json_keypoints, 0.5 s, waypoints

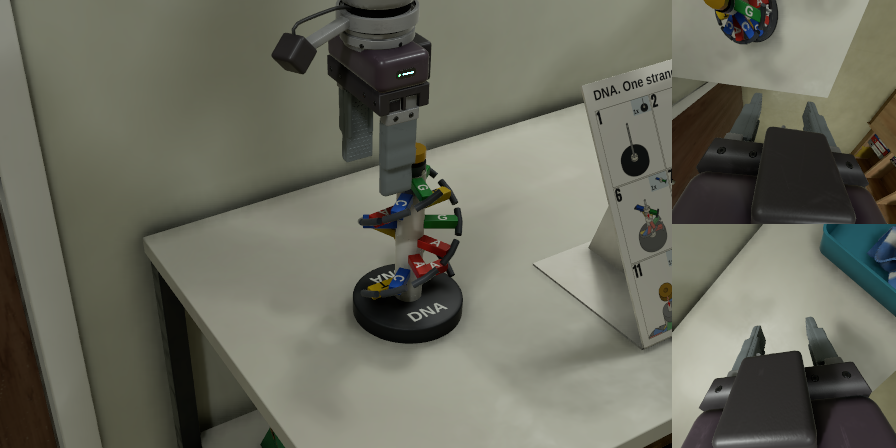R 275 -558 1005, 46 -37 -80, -63 -78 0, 60. L 201 517 1080, 0 0 -100, -100 6 0, 60. Base. Camera -444 941 1522, 72 -42 -55, -52 -86 -1
{"right": {"points": [220.1, -513.3, 1101.1, 300.5, -527.3, 1004.6, 250.4, -589.2, 1004.7]}, "left": {"points": [201.3, 516.6, 1200.4, 161.4, 519.1, 1080.3, 241.2, 514.0, 1080.4]}, "base": [0.0, 0.0, 0.000]}

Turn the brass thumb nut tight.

{"right": {"points": [219.9, -512.9, 1101.5, 300.2, -526.9, 1004.9, 250.1, -588.9, 1005.0]}, "left": {"points": [201.4, 517.0, 1200.0, 161.5, 519.9, 1080.0, 241.2, 514.3, 1080.0]}}
